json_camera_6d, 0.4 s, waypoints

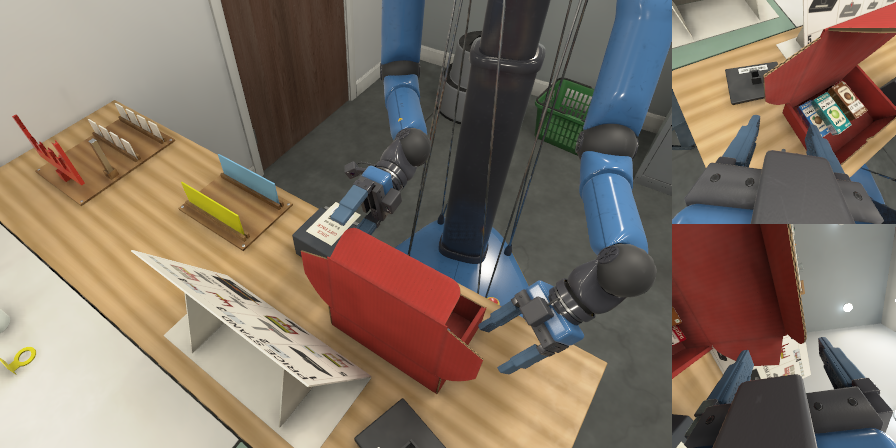R 19 15 842, -58 74 -33, -21 -53 -82, 94. L 268 201 767, -63 61 49, -21 -73 65, 66. Base. Camera 905, -7 -65 -76
{"right": {"position": [0.019, 0.015, 0.842], "rotation": [0.785, 0.409, -0.465, -0.209, -0.532, -0.821], "gripper": 0.094}, "left": {"position": [0.268, 0.201, 0.767], "rotation": [-0.752, -0.304, -0.585, -0.206, -0.735, 0.646], "gripper": 0.066}, "base": [0.000, 0.000, 0.000]}

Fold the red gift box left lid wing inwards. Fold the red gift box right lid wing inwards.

{"right": {"position": [0.000, 0.018, 0.871], "rotation": [0.654, 0.250, -0.714, -0.595, -0.413, -0.690], "gripper": 0.066}, "left": {"position": [0.268, 0.202, 0.766], "rotation": [-0.752, -0.303, -0.585, -0.206, -0.735, 0.646], "gripper": 0.066}, "base": [0.000, 0.000, 0.000]}
